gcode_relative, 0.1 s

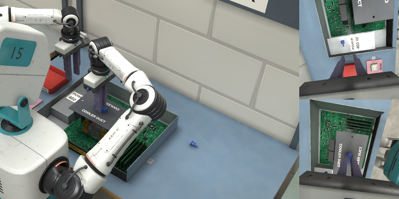R 420 -28 126, 0 0 -100, -100 -3 0, 13. L 512 191 105, 0 0 -100, -100 -3 0, 35. Base. Camera -529 -819 1265, 64 40 -66, 58 -81 7

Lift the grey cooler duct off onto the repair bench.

T1 G91 G1 X-1.4 Y-13.6 Z5.5 A0.0 B0.0 C0.0 S0.0
T2 G91 G1 X-0.6 Y-0.7 Z0.0 A0.0 B0.0 C-0.8 S34.9
